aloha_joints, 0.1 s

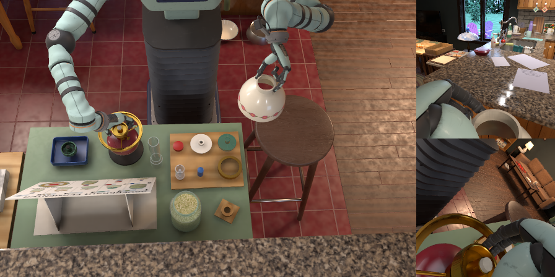R joints 68 51 -57 62 151 -110 -61, 529 -242 171, 1 1 -100, -46 89 0, 57, tips 13 5 104, 17 74 105, 4 74 105. L joints 67 63 -22 115 87 -113 145, 560 223 466, 50 -52 -70, -72 -69 0, 33, tips 12 -7 104, 12 -69 105, 5 -38 52. Torso joints 267. Base. Camera 1219 -41 1432, -45 7 -89, 8 100 4
[1.171, 1.092, -0.382, 2.004, 1.521, -1.972, 2.537, 0.41, 0.012, -0.007, 0.104, 0.012, -0.069, 0.105, 0.005, -0.038, 0.052, 1.189, 0.894, -0.993, 1.075, 2.629, -1.918, -1.070, 0.71, 0.013, 0.005, 0.104, 0.017, 0.074, 0.105, 0.004, 0.074, 0.105, 0.267, 0.000, 0.000, 0.000]

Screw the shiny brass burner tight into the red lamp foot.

[1.172, 1.094, -0.382, 2.006, 1.523, -1.973, 2.539, 0.23, 0.016, -0.036, 0.099, 0.015, -0.040, 0.098, 0.005, -0.038, 0.052, 1.287, 0.759, -1.058, 0.875, 2.775, -2.301, -1.233, 0.61, 0.013, 0.011, 0.104, 0.018, 0.074, 0.105, 0.004, 0.069, 0.105, 0.267, 0.000, 0.000, 0.000]
